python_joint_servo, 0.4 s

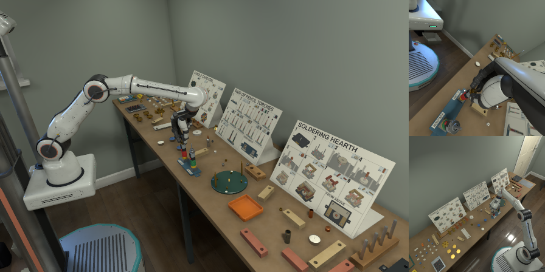R joints 14 40 65 -10 118 -167, 643 -43 137, 1 0 -100, -35 94 0, 13, tips 21 47 177, 34 82 178, 9 81 177, -14 57 91, -30 56 82. Torso joints 457. Base. Camera 410 -1286 827, 24 85 -48, 95 -30 -7
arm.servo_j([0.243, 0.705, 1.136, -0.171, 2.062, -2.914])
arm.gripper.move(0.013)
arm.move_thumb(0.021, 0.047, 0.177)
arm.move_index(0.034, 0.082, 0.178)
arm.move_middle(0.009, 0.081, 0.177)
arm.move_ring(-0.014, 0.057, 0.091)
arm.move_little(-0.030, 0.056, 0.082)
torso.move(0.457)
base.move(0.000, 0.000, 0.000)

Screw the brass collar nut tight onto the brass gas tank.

arm.servo_j([0.278, 0.605, 1.299, 0.040, 1.801, -2.603])
arm.gripper.move(0.000)
arm.move_thumb(0.022, 0.054, 0.175)
arm.move_index(0.033, 0.077, 0.177)
arm.move_middle(0.009, 0.079, 0.177)
arm.move_ring(-0.014, 0.057, 0.085)
arm.move_little(-0.029, 0.057, 0.077)
